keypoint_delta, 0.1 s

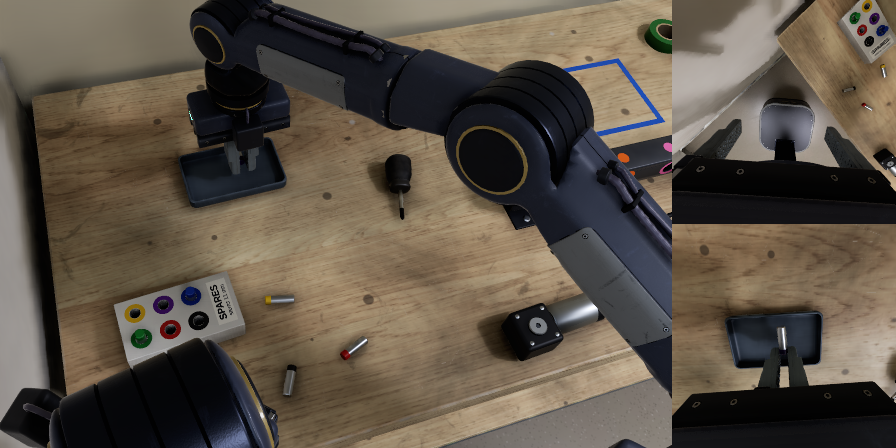R -62 689 524, 0 100 0, 93 0 36, 10. L -44 498 65, 0 100 0, 45 0 89, 110. Camera 1579, 7 84 53, 100 -9 0

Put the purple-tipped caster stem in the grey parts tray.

R499505500510500504492500497 L500500500500500500500500500
